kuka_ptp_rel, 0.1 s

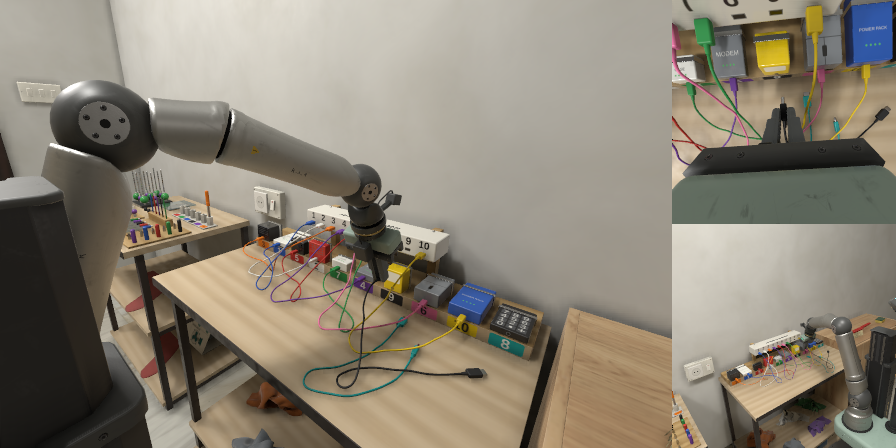R joints 83 16 -26 97 16 48 -25, -81 -550 112, -2 -38 -93, -100 0 2, 9. Torso joints 248. Base. Camera -393 -30 423, 62 -72 -31, -76 -65 2

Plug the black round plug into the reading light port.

PTP_REL {A1 0.40, A2 1.69, A3 0.68, A4 0.53, A5 1.31, A6 -2.08, A7 -0.97}
GRIP(0.0)
